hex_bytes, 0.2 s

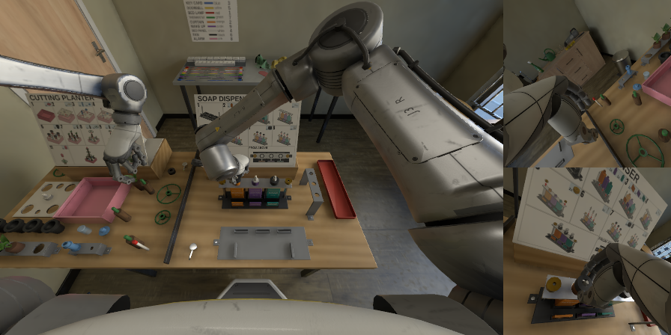R -57 524 386, -3 100 2, 41 0 91, 28, tips 15 28 134, 26 72 135, 6 71 135, -11 47 60. L -366 413 333, 1 100 0, 22 0 97, 50, tips 13 -17 134, 25 -84 136, 6 -84 135, -11 -43 71. Base. Head 0 50. Camera 685, 0 77 64, 100 0 0

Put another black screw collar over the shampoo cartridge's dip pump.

7FB7F5855800800800DFC800800800800800800800800800800800800800800800800800800834800800800800800800800800800800800800800800800800800
